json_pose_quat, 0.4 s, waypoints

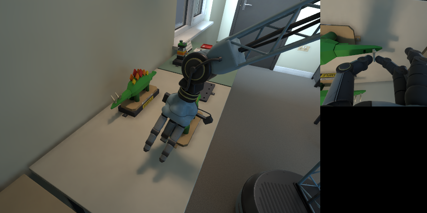R 820 87 116, 27 1 -96, 34 94 11, 5, tips 0 -14 174, 30 94 176, 0 14 177, -30 94 176. Base. Camera 808 509 569, 8 -79 -61, -99 -12 2
{"arm": {"position": [0.820, 0.087, 0.116], "rotation": [0.133, 0.178, 0.975, 0.030], "gripper": 0.005, "thumb": [0.000, -0.014, 0.174], "index": [0.030, 0.094, 0.176], "middle": [0.000, 0.014, 0.177], "ring": [-0.030, 0.094, 0.176]}, "base": [0.000, 0.000, 0.000]}

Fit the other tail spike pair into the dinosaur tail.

{"arm": {"position": [0.830, 0.069, 0.144], "gripper": 0.011, "thumb": [0.000, -0.018, 0.176], "index": [0.030, 0.116, 0.165], "middle": [0.000, 0.016, 0.178], "ring": [-0.030, 0.113, 0.167]}}
